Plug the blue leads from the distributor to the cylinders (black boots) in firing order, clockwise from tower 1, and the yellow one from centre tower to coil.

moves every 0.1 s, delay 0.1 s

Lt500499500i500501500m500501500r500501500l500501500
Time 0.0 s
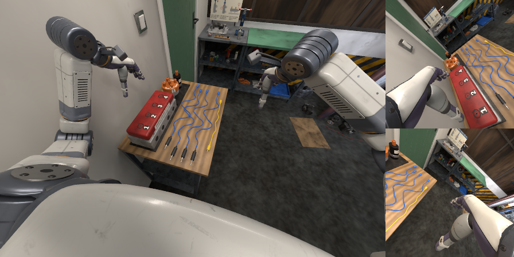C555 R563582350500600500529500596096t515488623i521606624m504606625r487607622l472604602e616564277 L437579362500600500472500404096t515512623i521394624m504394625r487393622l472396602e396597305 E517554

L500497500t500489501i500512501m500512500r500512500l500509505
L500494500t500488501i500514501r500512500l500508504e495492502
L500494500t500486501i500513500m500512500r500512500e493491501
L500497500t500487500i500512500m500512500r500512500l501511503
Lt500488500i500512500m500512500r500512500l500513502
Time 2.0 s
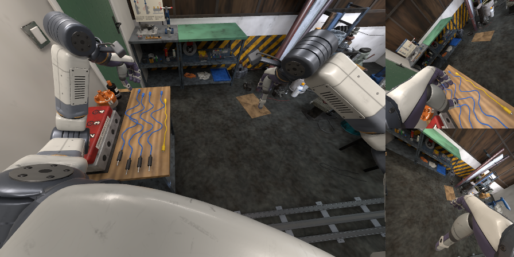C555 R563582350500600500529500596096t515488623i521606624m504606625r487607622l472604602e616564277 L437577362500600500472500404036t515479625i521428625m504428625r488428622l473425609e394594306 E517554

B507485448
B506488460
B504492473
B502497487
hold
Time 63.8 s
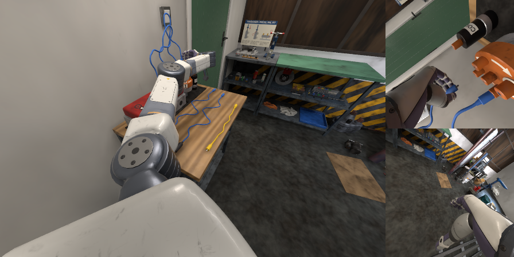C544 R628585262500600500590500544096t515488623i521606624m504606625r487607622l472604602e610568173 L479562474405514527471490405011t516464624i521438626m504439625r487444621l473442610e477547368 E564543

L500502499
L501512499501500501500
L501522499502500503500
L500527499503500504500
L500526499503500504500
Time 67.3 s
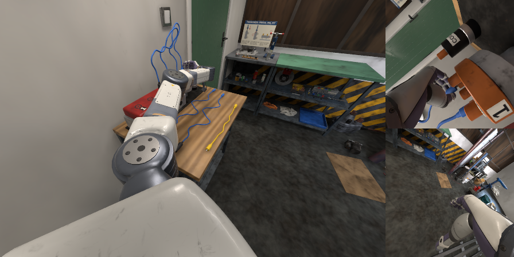C544 R628585262500600500590500544096t515488623i521606624m504606625r487607622l472604602e610568174 L479576475404507528472492404011t514464624i521438626m503439626r487444622l473442610e479554369 E564543

hold
hold
L500508501
L500504501
L500500501
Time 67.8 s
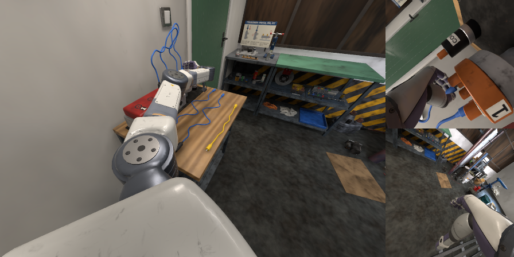C544 R628585262500600500590500544096t515488623i521606624m504606625r487607622l472604602e610568174 L479576474404508528472492404011t514464624i521438626m503439626r487444622l473442610e478554369 E564543

L500497501
L500493501
hold
hold
hold
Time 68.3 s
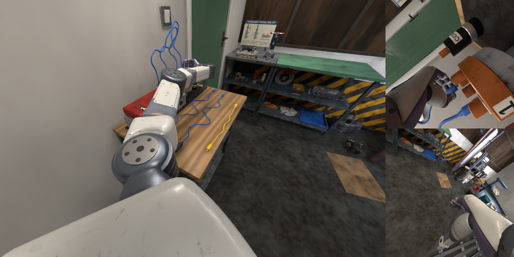C544 R628585262500600500590500544096t515488623i521606624m504606625r487607622l472604602e610568173 L479574474404508527472492404011t516464624i521438626m504439625r487444622l473442610e478553368 E564543

L500500500
hold
hold
Re500499500 L501504499500500502500e504499500
L501508499500500503500
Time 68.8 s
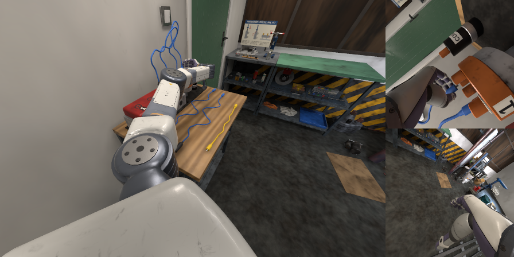C544 R628585262500600500590500544096t515488623i521606624m504606625r487607622l472604602e610567173 L479574474404507527472491404011t516464624i521438626m504439625r487444622l473442610e478553368 E564543

L501508500
L498505502
L498507502499500499500
L499509501
L500509501
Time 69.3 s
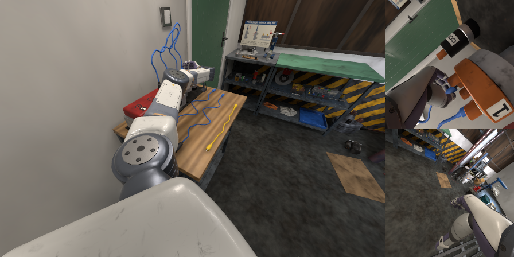C544 R628585262500600500590500544096t515488623i521606624m504606625r487607622l472604602e610567174 L479576475404506528472491404011t514464624i521438626m503439626r487444622l473442610e479553369 E564543

L500509501499500499500
hold
hold
L500504502
L500500502
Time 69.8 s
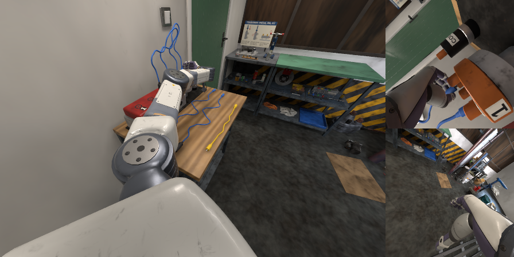C544 R628585262500600500590500544096t515488623i521606624m504606625r487607622l472604602e610567174 L479576475404506528472491404011t514464624i521438626m503439626r487444622l473442610e479553369 E564543

L499496501
L499493500
hold
hold
L501499500
